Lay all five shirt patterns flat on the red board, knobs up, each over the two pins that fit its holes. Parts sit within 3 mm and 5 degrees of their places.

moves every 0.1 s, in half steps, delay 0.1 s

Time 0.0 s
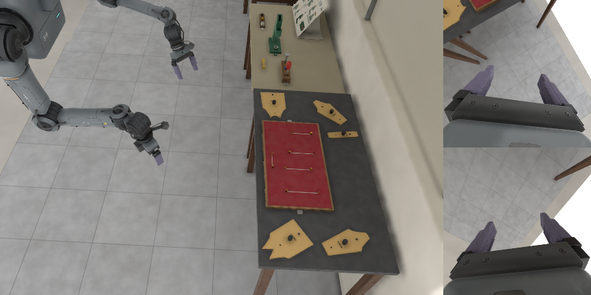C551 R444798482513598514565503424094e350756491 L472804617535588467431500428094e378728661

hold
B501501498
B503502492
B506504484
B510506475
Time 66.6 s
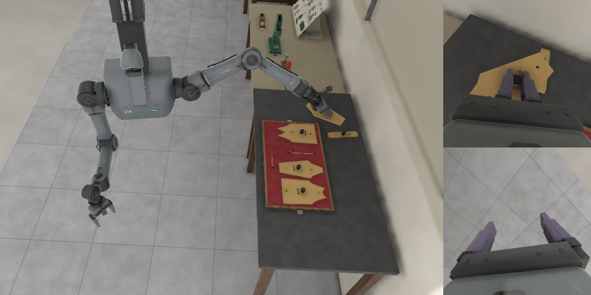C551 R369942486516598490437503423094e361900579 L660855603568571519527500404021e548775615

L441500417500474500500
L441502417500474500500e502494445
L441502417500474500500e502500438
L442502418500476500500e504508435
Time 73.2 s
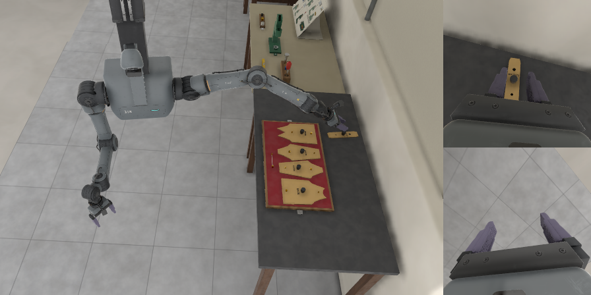C551 R369942486516598490437503423094e361900579 L682859588581559504505500400042e556793603

L504510501
L509522501
L516538501
L519548501
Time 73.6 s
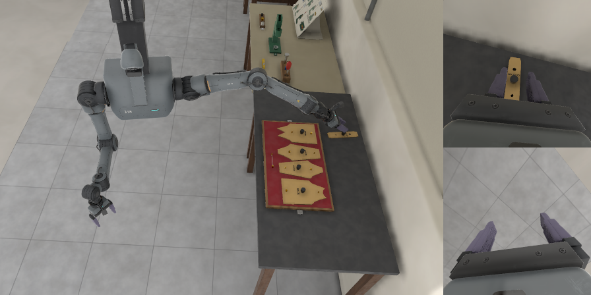C551 R369942486516598490437503423094e361900579 L684864588581559504505499400042e558799602

L518550503
L516540501
L512528504
L506516502
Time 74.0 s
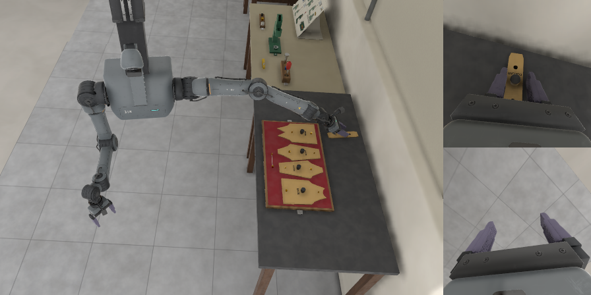C551 R369942486516598490437503423094e361900579 L688873589581559504506500400042e559811599

hold
hold
L500500500500502500460
L500500500500500500460
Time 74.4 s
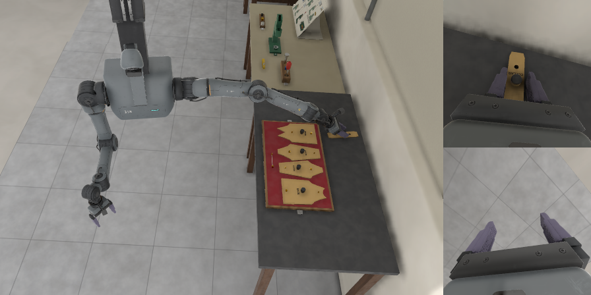C551 R369942486516598490437503423094e361900579 L688873589581559504505499400042e559812599

L500500500500500500460
hold
L500500500500500500465
hold
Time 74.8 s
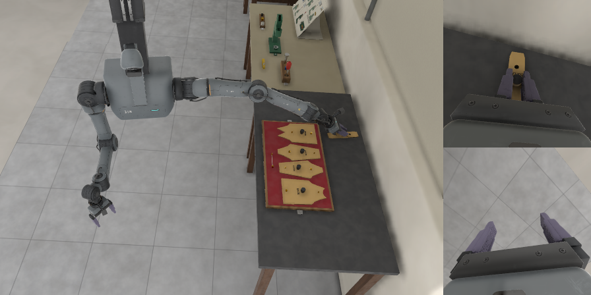C551 R369942486516598490437503423094e361900579 L688873589581559504505499400021e559812598

hold
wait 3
L500490500
L500480500
L498470496500502500500
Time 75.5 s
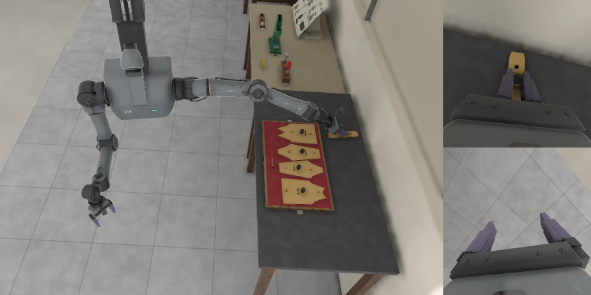C551 R369942486516598490437503423094e361900579 L688871589581559504505499400020e559810599

L492464494500504500500
L490464493500504500500
L486466493502506501500
L477468484500514500500
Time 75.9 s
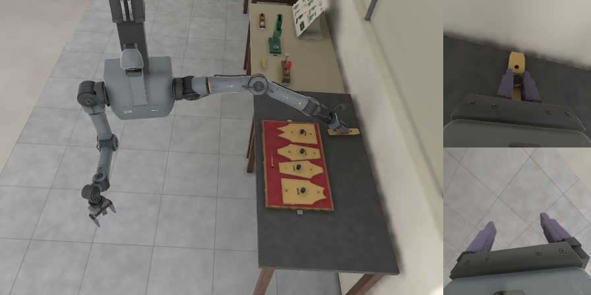C551 R369942486517598490437503423094e361900579 L685862587581559500500500400020e558801603

L471472482500518500500e482432522
L467474484500518500500
L457476475500522500500
L442478464500530500500
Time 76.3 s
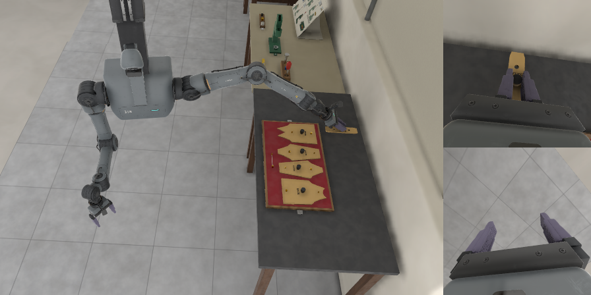C551 R369942486517598490437503423094e361900579 L678858583580558489486500401020e554786608

L430482461500536500500
L422488458499538502500
L420494454499538502500
L418498453500540500500
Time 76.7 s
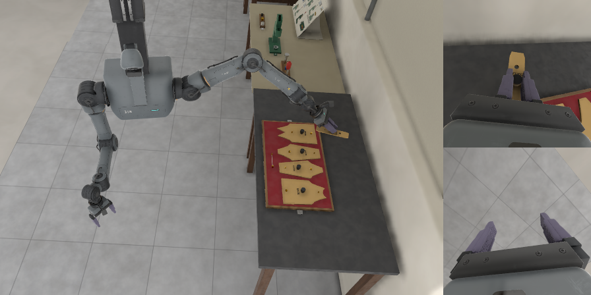C551 R369942486516598490437503423094e361900579 L661855574574559467460500408020e547773614

L417500452502540501500
L415500451500538503500
L416500449499538502500
L417500452500540500500
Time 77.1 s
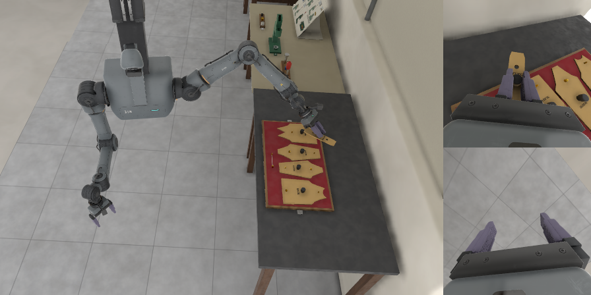C551 R369942486516598490437503423094e361900579 L642855564562559448436500424020e542766617

L415500453500540500500
L414500452500540500500
L414500452500540500500e491486496
L414500452500538500500
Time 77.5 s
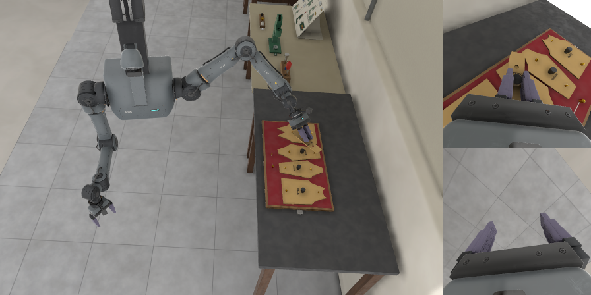C551 R369942486516598490437503423094e361900579 L623854554544559432416500446020e539762619

L414500452500538500500
L414500455500540500500
L415504458500540500500
L415506458500538500500
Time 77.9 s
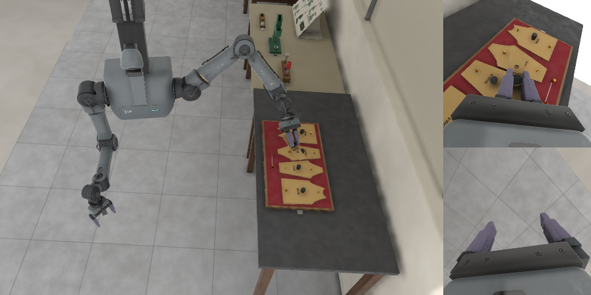C551 R369942486516598490437503423094e361900579 L601855543520559422403500476020e538760618

L416510459499538502500
L419514463499538502500
L430522468500534500500e512510479
L444532476502530501500
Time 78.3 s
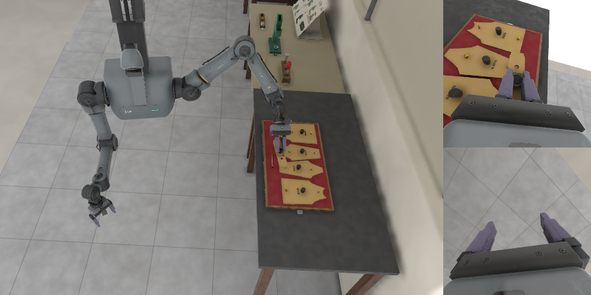C551 R369942486516598490437503423094e361900579 L586858536500559419400500499020e539761615

L466532486502520501500
L487524494
L498514499
hold
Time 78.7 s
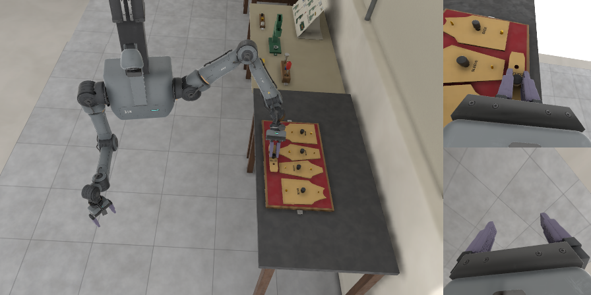C551 R369942486516598490437503423094e361900579 L582864534493559420400500508020e542765613

hold
L500500500
L500504500
L500508500
L500510500
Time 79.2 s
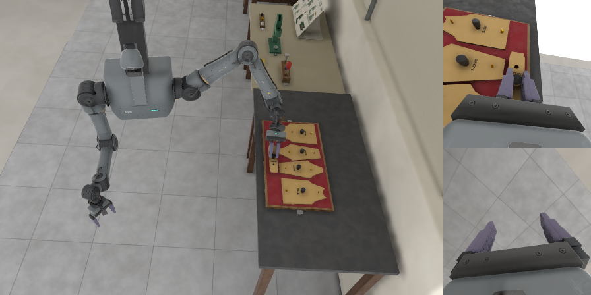C551 R369942486516598490437503423094e361900579 L582865534493559420400499508020e542765613

L500510500
L500512500
L500512500
L501512498
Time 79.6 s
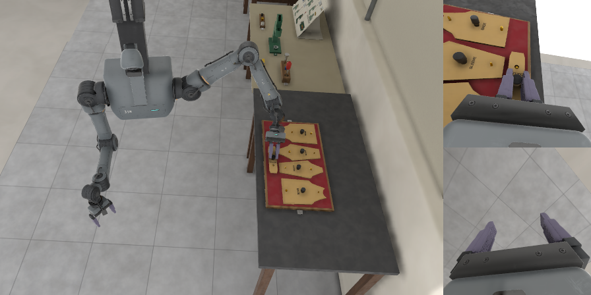C551 R369942486516598490437503423094e361900579 L582867534493559420400499508020e544767613

L501510498
L503510500498500499500
L503512500
L501508498
